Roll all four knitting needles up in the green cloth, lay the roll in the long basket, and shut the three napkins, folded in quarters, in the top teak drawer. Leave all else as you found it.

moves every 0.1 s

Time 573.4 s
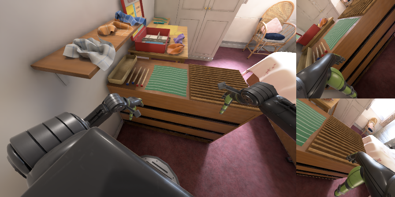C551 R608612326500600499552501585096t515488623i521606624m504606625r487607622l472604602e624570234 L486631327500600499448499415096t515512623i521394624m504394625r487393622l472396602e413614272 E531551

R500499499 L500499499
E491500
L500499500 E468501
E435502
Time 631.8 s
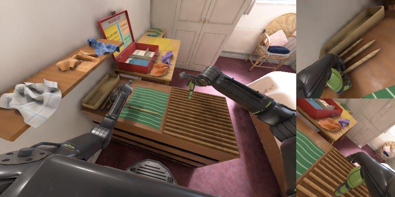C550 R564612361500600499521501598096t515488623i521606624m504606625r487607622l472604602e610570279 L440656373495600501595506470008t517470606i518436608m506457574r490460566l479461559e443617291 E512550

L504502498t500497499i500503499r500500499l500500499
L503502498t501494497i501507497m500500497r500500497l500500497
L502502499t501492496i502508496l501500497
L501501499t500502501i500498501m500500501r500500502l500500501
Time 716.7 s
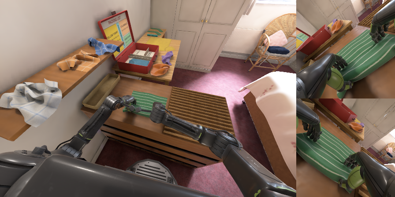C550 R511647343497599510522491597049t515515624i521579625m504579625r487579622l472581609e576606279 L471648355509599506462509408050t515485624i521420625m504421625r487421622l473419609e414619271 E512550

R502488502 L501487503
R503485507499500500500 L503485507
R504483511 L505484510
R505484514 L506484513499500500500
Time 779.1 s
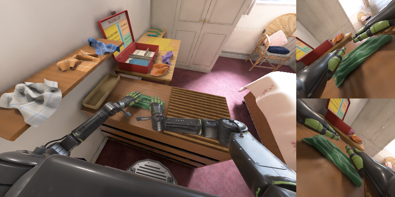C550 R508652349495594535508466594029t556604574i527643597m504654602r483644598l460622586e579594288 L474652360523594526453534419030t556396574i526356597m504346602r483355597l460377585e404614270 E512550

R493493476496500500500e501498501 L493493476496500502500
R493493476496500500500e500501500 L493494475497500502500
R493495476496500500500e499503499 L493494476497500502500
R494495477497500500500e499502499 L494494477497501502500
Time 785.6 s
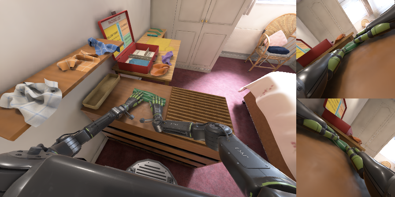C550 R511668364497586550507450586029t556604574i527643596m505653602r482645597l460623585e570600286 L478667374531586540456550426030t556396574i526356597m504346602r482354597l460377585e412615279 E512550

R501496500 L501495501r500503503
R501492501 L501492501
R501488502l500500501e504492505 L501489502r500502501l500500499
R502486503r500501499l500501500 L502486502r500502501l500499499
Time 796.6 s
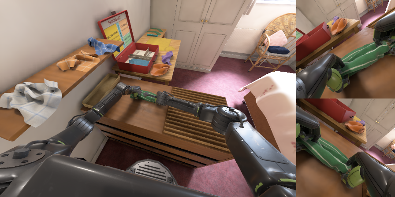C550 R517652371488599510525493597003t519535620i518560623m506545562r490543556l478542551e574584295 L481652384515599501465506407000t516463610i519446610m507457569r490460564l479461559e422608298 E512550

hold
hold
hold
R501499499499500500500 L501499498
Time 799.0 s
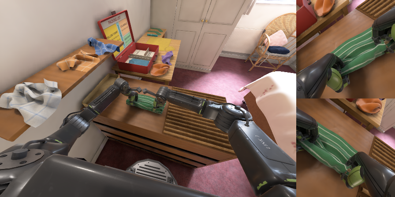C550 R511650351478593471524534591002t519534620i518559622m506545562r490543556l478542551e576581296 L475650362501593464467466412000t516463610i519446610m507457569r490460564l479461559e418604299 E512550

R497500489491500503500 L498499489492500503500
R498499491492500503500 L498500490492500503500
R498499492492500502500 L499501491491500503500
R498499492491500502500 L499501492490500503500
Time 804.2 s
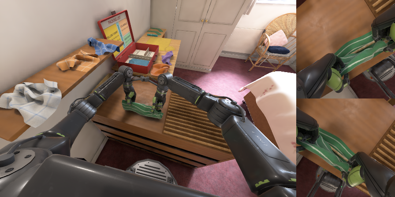C550 R507634337467561428516579559000t518539619i517555621m506545562r490543556l478542551e570577299 L470634348486561422478421442000t517464610i519447610m506456571r490460564l479461559e426594311 E512550

R500501497504500500500 L500500497503500499500
R499502494507500499500 L499501495506500498500e486502494
R498503491509500498500 L498502493509500497500e478501491
R498504490511500497500 L498503491510499496500e475499489
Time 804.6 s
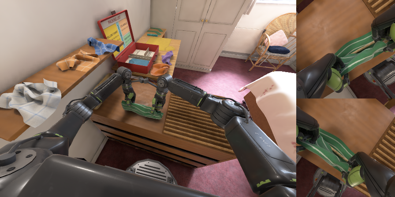C550 R506636334469567433516573566000t518539619i517556621m506545562r490543556l478542551e574579297 L470636344488568427477427436000t517464610i519446610m506456571r490460564l479461559e421595307 E512550

R498504490511500497500 L498503491511499496500e474498488
R498504491510500498500 L498504491510500496500e477500487
R499504493508500498500 L499503493508500496500
R499503494507500498500 L499502495506499497500
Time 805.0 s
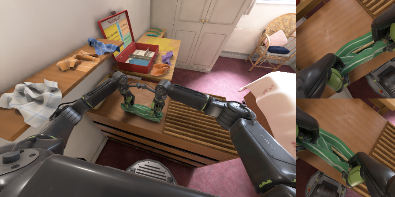C550 R505638333471578444519562576000t518539619i517555621m506545562r490543556l478542551e578579296 L469638343491578438472438426000t517464610i519446610m506456571r490460564l479461559e411595304 E512550

L500500497504499499500
hold
hold
hold
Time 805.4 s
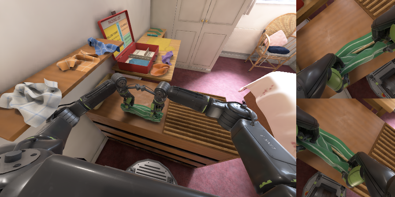C550 R505638332472580447520559578000t518539619i517555621m506545562r490543556l478542551e579579296 L469638343492580441472441424000t517464610i519446610m506456571r490460564l479461559e410595302 E512550

hold
L500499499500500499500e508511496
Le516522491
Le520525490
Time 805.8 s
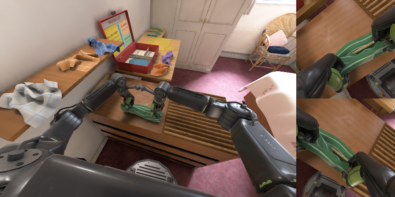C550 R505638332472580447520559578000t518539619i517555621m506545562r490543556l478542551e579579296 L469638343493580441471441424000t517464610i519446610m506456571r490460564l479461559e413600300 E512550

Le522523491
Le524522491
Le526520491
Le528518492
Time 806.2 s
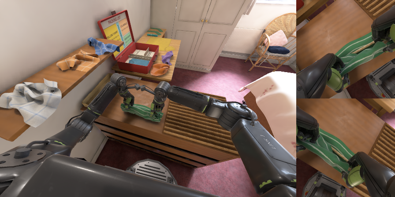C550 R506639331472580447519559578000t518539619i517555621m506545562r490543556l478542551e579580295 L469639341494580440472441424000t517464610i519446610m506456571r490460564l479461559e423610294 E512550

Le526514493
hold
hold
hold
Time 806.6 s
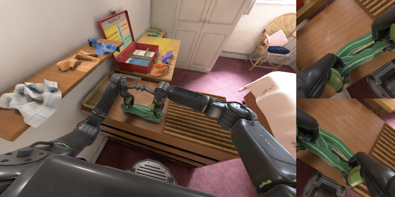C550 R505638332472580447520559578000t518539619i517555621m506545562r490543556l478542551e578579296 L469638343493580440472441424000t517464610i519446610m506456571r490460564l479461559e429613294 E512550

hold
R500501495503500500500 L499501496502500500500
R498504491505500499500 L498504492505500499500e489505489
R497507488506501498500 L497506488507499497500e480504484
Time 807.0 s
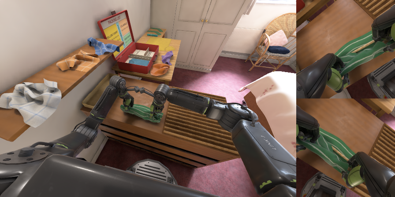C550 R504640330473583451521555581000t518539619i517555621m506545562r490543556l478542551e579580295 L468640341494583444471445422000t517464610i519446610m506456571r490460564l479461559e427614291 E512550

R497507487508501498500 L497506487507499497500e475502482
R496508486509500498500 L496508487508500497500e474501481
R497509486509500498500 L497508486509500496500e478504477
R497509486509500498500 L497508486509500496500
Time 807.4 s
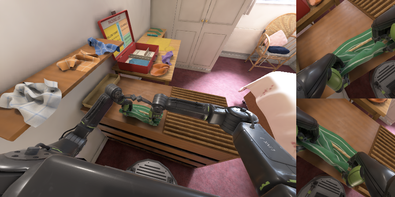C550 R503645324476589462522543588000t518539619i517555621m506545562r490543556l478542551e582583293 L467645334498589455469457415000t517464610i519446610m506456571r490460564l479461559e417616281 E512550

R497508487509500498500 L497507488509499496500
R497506490509500498500 L497505490508499497500
R498504492508500498500t502502499 L498504492508500497500t501493496m500500502
R499503494508500498500t498495502i499507502m500500502r500499502l500499501 L499502495508500497500t501501504i499496505r500500501
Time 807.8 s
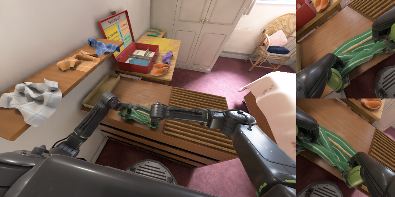C550 R502647322479594474524531592000t518538619i517555621m506545562r490543556l478542551e581585293 L466647333502594467467470411000t517464611i519446611m506456571r490460565l479461559e411617273 E512550

R500501495508500498500t497475506i498526505m500499504r500498506l500499503 L499500496507500497500t501498498i499497502l500500501
R500500496507500498500t497455505i498544503m500499510l501497506e498499501 L500500497506500497500t500510495i499486496m500500502r500500501
R500499498505500499500t499461502i499540499m500500506r500499507l501498507 L500499497506500498500t498523497i497477497m500500502r500500501
R500499499504500499500m500500506r500499505 L500499498504500499500t498527508i497466511
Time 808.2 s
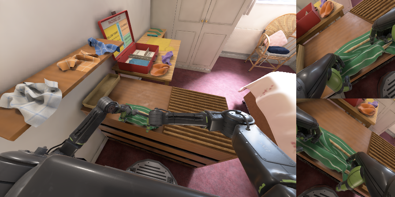C550 R502647321481597483525521595063t515495625i515602625m506544571r490541564l479539558e580585293 L465647332506597476466479408024t516480609i516426611m506456574r490460566l478461560e408618266 E512550

R501499499t500489497m500500504 L500499499503500499500t499526515i498463514
R501498498502500499500 Lt501527512
L501498499t502518505i501490500
R500498499501500500500 L501498498501500500500t500509500
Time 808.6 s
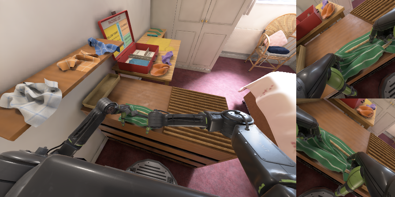C550 R502647321482597486525518595072t515488623i515606624m506544574r490540566l479539559e580585293 L465647332506597478466481408068t517509624i515394624m506456574r490460566l478461560e408618265 E512550

R501498499501500500500 L501497498t498504499
R501497499 L501497499501500499500
R501497499501500500500 L501497499t499501500i500497499
R500497499 L500497499501500500500
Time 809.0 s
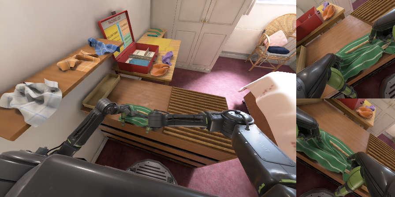C550 R502646321482598487525517595072t515488623i515606623m506544574r490540566l479539559e580585293 L466647332507597479466483408071t515512623i515397625m506456574r490460566l478461560e407618264 E512550

R501497499501500500500 L500496499
R501496499 L501496499501500500500
R501496499501500500500 L501496499
R501496499 L500496499501500500500
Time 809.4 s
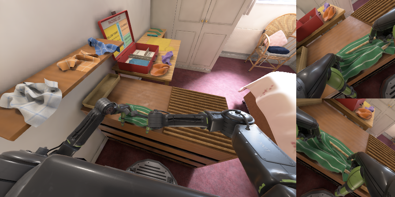C550 R502645321482598488525516596072t515488623i515606623m506544574r490540566l479539559e580585293 L466645332507598480466484408071t515512623i515396624m506456574r490460566l478461560e407618264 E512550

R501496499501500499500 L500495499
R500495499502500499500 L501495499501500499500
R500495499 L501495499502500499500
R501494499502500500500 L501494499502500500500
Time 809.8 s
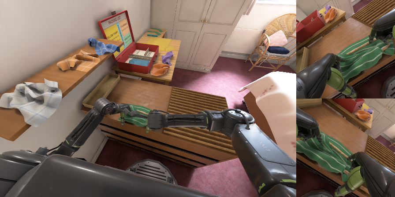C550 R502644321483598490525514596072t515488623i515606623m506544574r490540566l479539559e580584293 L465644332508598482465486407071t515512623i515396624m506456574r490460566l478461560e407617264 E512550

R501492500502500500500 L501492500502500500500
R502490502503500499500 L502490502503500499500
R502489504503500499500 L502488504504500498500
R502487505504500499500 L502486505504500499500
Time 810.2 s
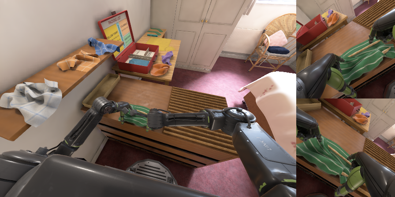C550 R502640323484599494525510596072t515488623i515606623m506544574r490540566l479539559e580583294 L466640334510599487465491407071t515512623i515396624m506456574r490460566l478461560e406617264 E512550

R503486506504500499500e501490504 L503485506503500499500
R503485506504500499500 L503485506503500499500
R503485506504500499500 L503486506504500499500
R502487505503500500500 L503487505504500499500
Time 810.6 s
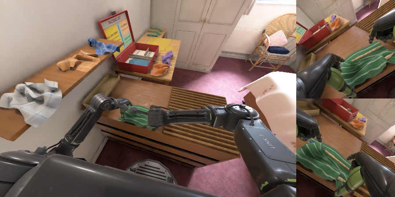C550 R503634326486599500525503597072t515488623i515606623m506544574r490540566l479539559e581579295 L467634337511599492465496406071t515512623i515396624m506456574r490460566l478461560e407617267 E512550

R502488505503500500500 L502488504503500499500
R503490504503500499500 L502490504502500499500
R502492502 L502492503502500499500
R501495500 L502495501
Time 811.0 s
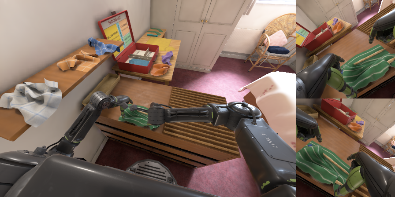C550 R504630328486599503525500597072t515488623i515606623m506544574r490540566l479539559e581577296 L468630339513599495465500406071t515512623i515396624m506456574r490460566l478461560e407616269 E512550

hold
R501499499
hold
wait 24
Li502498500m500500511r500501505l501501501
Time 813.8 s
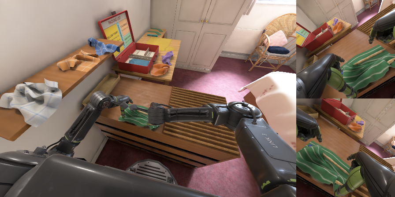C550 R504630328486599503525500597072t515488623i515606623m506544574r490540566l479539559e581577296 L468630339513599495465500406071t515512623i515396624m506456574r490460566l478461560e407616269 E512550

Li504498500m499491532r499499525l502503513
Li505499500m498462546r496474549l499491538
Lm498441535r497443548l493458546
Lm499450515r499443526l491438527
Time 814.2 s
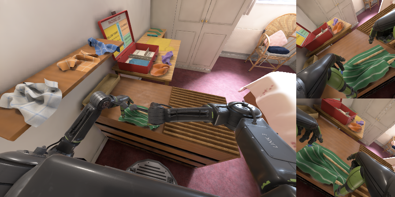C550 R504630328486599503525500597072t515488623i515606623m506544574r490540566l479539559e581577296 L468630339513599495465500406089t515512623i520396625m504420624r487434618l477449601e407616269 E512550

Lr501467505l492450503
Lr501484498l500477494
Lm500498500r500491498l501491495
hold
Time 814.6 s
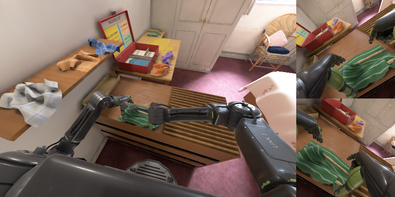C550 R504630328486599503525500597072t515488623i515606623m506544574r490540566l479539559e581577296 L468630339513599495465500406096t515512623i521396625m504395625r488397623l472401605e407616269 E512550

Ri501500500m500500505r500500502
Ri503500500m499503522r500499515l501498506
Ri505500501m498525543r499510540l501502529
Rm498551543r495547552l497528546
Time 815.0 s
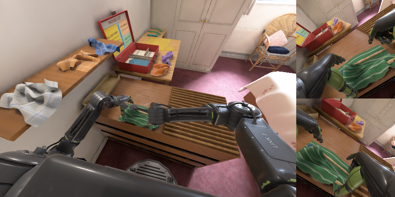C550 R504630328486599503525500597075t515488623i518606624m505549601r490539587l481536571e581577296 L468630339513599495465500406096t515512623i521396625m504394625r488394621l472399604e407616269 E512550

Rm499557524r498559537l492557537
Ri501500500r499550512l492555513
Rl497535494
Rm500504499r500511498l500515493
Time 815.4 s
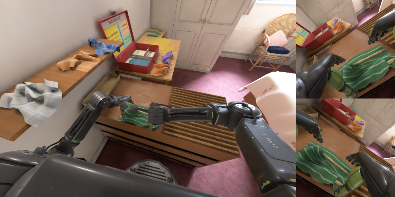C550 R504630328486599503525500597096t515488623i521606624m504605626r487602623l472595607e581577296 L468630339513599495465500406096t515512623i521396625m504394625r488394621l472399604e407616269 E512550

hold
R504498499501499500500r500503499 L504500500499500501500
R510498499 L509502502496500503500
R517498498502498500500 L515504503494500505500
